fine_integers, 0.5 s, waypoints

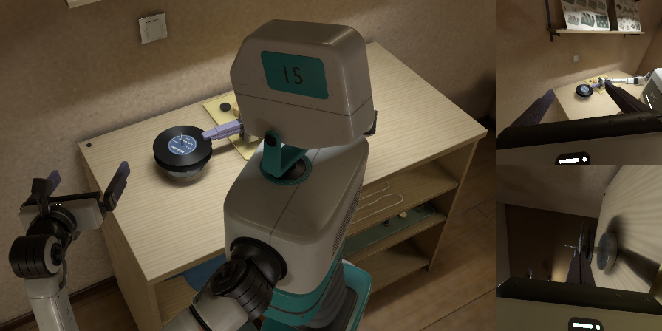R 470 -363 919, 60 80 0, 0 0 -100, 1. L 389 196 1315, 35 -89 -30, -89 -42 18, 128. Base. Camera -222 757 2114, 31 -63 -71, -90 -44 -1
46963,-36251,91892,-15095,5020,-5076,101,38915,19631,131549,18110,-9874,11637,12800,0,0,0

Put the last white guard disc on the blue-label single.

46905,-36334,91901,-15086,5015,-5078,1301,38912,19631,131549,18109,-9875,11636,12800,-6,-5,-3
